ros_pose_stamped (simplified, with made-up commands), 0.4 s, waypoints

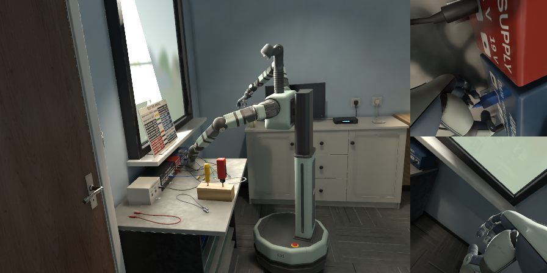R 479 -382 300, -3 17 -98, 99 17 0, 9, tips 14 24 91, 15 55 92, 5 36 62, -8 34 55. L 668 235 49, 74 -67 -5, 8 1 100, 15, tips 14 -20 91, 14 -58 92, 6 -36 62, -8 -34 56. Base. Camera -473 1966 739, 48 -84 -25, -88 -47 -8
right_pose: {position: {x: 0.4793, y: -0.3821, z: 0.2996}, orientation: {x: -0.641, y: -0.762, z: -0.056, w: 0.068}}
right_gripper: {position: 0.0088}
right_thumb: {thumb_x: 0.0144, thumb_y: 0.0244, thumb_z: 0.0906}
right_index: {index_x: 0.0146, index_y: 0.0552, index_z: 0.0921}
right_middle: {middle_x: 0.0053, middle_y: 0.0363, middle_z: 0.0621}
right_ring: {ring_x: -0.0083, ring_y: 0.0336, ring_z: 0.0553}
left_pose: {position: {x: 0.6681, y: 0.2352, z: 0.0485}, orientation: {x: 0.656, y: 0.311, z: 0.259, w: 0.637}}
left_gripper: {position: 0.0148}
left_thumb: {thumb_x: 0.0143, thumb_y: -0.0201, thumb_z: 0.0909}
left_index: {index_x: 0.0140, index_y: -0.0584, index_z: 0.0916}
left_middle: {middle_x: 0.0055, middle_y: -0.0364, middle_z: 0.0616}
left_ring: {ring_x: -0.0081, ring_y: -0.0336, ring_z: 0.0560}
base: {forward: 0.0000, left: 0.0000, turn_left: 0.000}

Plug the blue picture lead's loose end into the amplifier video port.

right_pose: {position: {x: 0.4792, y: -0.3825, z: 0.2995}, orientation: {x: -0.642, y: -0.762, z: -0.056, w: 0.067}}
right_gripper: {position: 0.0090}
right_thumb: {thumb_x: 0.0144, thumb_y: 0.0244, thumb_z: 0.0901}
right_index: {index_x: 0.0143, index_y: 0.0552, index_z: 0.0908}
right_middle: {middle_x: 0.0054, middle_y: 0.0367, middle_z: 0.0624}
right_ring: {ring_x: -0.0081, ring_y: 0.0338, ring_z: 0.0550}
left_pose: {position: {x: 0.6645, y: 0.2377, z: 0.0485}, orientation: {x: 0.656, y: 0.311, z: 0.259, w: 0.637}}
left_gripper: {position: 0.0141}
left_thumb: {thumb_x: 0.0142, thumb_y: -0.0203, thumb_z: 0.0904}
left_index: {index_x: 0.0140, index_y: -0.0575, index_z: 0.0916}
left_middle: {middle_x: 0.0055, middle_y: -0.0364, middle_z: 0.0617}
left_ring: {ring_x: -0.0091, ring_y: -0.0338, ring_z: 0.0580}
base: {forward: -0.0004, left: 0.0001, turn_left: 0.000}
